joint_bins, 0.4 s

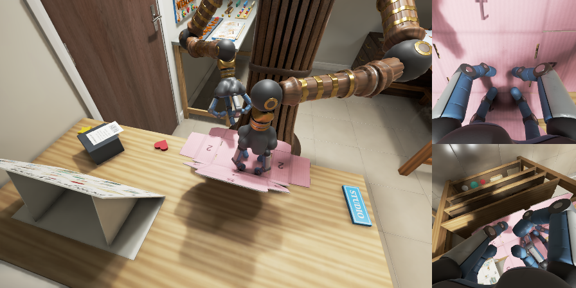R joints 101 40 -128 137 24 -77 15, 493 -169 839, 45 26 -86, 74 43 51, 15, tips 0 0 179, 35 0 132, 0 34 132, -34 0 132. L joints 15 63 -89 80 64 -86 18, 679 -57 821, -1 0 -100, -67 74 1, 54, tips 0 37 179, 37 0 179, 0 -37 178, -37 0 178. Torso joints 376. Base. Camera 1153 -67 1396, -66 -18 -73, -26 96 0

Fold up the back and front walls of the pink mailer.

101 135 105 111 82 149 195 19 128 128 128 128 128 128 128 128 128 128 128 128 126 126 127 122 127 132 125 72 128 128 128 128 128 128 128 128 128 128 128 128 128 128 128 128
